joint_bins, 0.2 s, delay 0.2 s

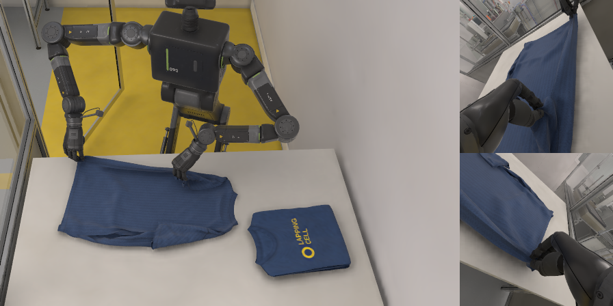R joints 45 81 -78 116 40 -30 42, 386 -345 852, 3 1 -100, 96 29 3, 0, tips 14 42 124, 23 53 126, 2 52 126, -13 47 121, -27 49 110. L joints 58 48 -89 125 32 -55 48, 359 78 869, 1 -2 -100, -76 66 -2, 0, tips 16 -36 125, 22 -51 126, 7 -51 126, -12 -47 122, -28 -49 109. Torso joints 351. Base. Camera 1545 453 2465, -64 -10 -76, -24 97 8

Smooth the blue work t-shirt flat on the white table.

128 128 128 128 128 128 128 0 128 128 128 128 128 128 128 128 128 128 128 128 128 128 128 123 121 127 131 118 119 134 0 128 128 128 128 128 128 128 128 128 128 128 128 128 128 128 128 128 128 128
